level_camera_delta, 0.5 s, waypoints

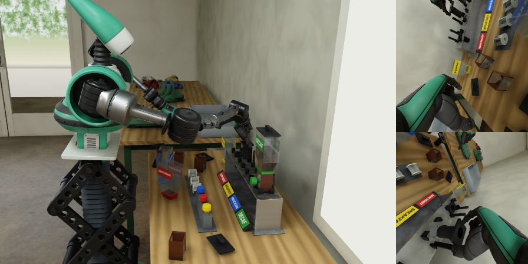R 224 509 1491, 47 88 9, -20 1 98, 35, tips 15 13 125, 15 82 125, 6 45 62, -10 43 56, -22 42 51. L -107 549 1834, 15 88 45, -95 -1 32, 51, tips 15 -2 124, 15 -91 125, 6 -44 74, -10 -40 66, -21 -39 60. Base. Camera 1484, 1 30 95, 100 -2 0

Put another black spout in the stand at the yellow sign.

R502503500500500499485t501511499i501489499m500500500r500500500l500500500 L411571557502455500500t500500500i500500500m500500499l500500500 B500500500
